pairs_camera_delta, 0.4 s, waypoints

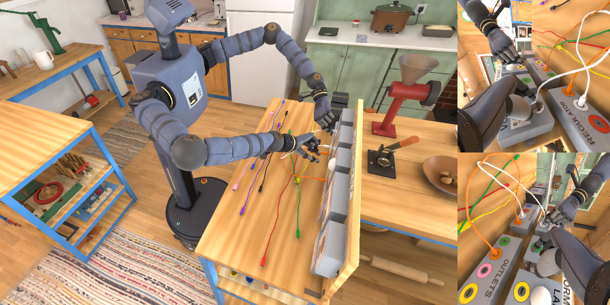R 336 15 889, 79 59 14, 38 -67 64, 12, tips 15 27 124, 15 66 125, 6 43 74, -10 40 66, -21 39 59. L 439 -101 994, 66 74 13, 57 -60 56, 0, tips 22 -40 123, 15 -60 126, 6 -45 63, -10 -43 56, -22 -42 51. Base. Camera 1691, -7 -71 -70

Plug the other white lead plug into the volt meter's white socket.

R: position x=+1 y=+1 z=+0 rotation rx=+0.1 ry=-0.1 rz=+0.1 grip=+1 thumb thumb_x=+0 thumb_y=-1 thumb_z=-1 index index_x=+0 index_y=-1 index_z=+0 middle middle_x=+0 middle_y=+0 middle_z=+0 ring ring_x=+0 ring_y=+0 ring_z=+0 little little_x=+1 little_y=-1 little_z=+0 | L: position x=-2 y=+0 z=+1 rotation rx=-0.1 ry=-0.1 rz=-0.7 grip=+1 thumb thumb_x=-2 thumb_y=-28 thumb_z=-14 index index_x=+7 index_y=+33 index_z=-17 middle middle_x=+0 middle_y=+1 middle_z=+0 ring ring_x=+0 ring_y=+0 ring_z=+0 little little_x=+0 little_y=+0 little_z=+0 | base forward=+0 left=+0 turn_left=+0.0
